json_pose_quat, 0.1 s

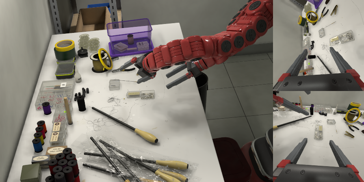R 626 152 74, 86 -7 -50, -8 -100 0, 80. L 781 203 149, 55 -60 -59, -70 6 -72, 80. Camera 727 1808 1047, 2 -85 -52, -100 3 -9
{"right": {"position": [0.626, 0.152, 0.074], "rotation": [0.019, 0.864, -0.036, 0.501], "gripper": 0.080}, "left": {"position": [0.781, 0.203, 0.149], "rotation": [0.057, -0.515, 0.726, -0.452], "gripper": 0.080}}

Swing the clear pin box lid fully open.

{"right": {"position": [0.621, 0.152, 0.082], "rotation": [0.020, 0.864, -0.038, 0.502]}, "left": {"position": [0.779, 0.208, 0.155], "rotation": [0.054, -0.512, 0.727, -0.455]}}
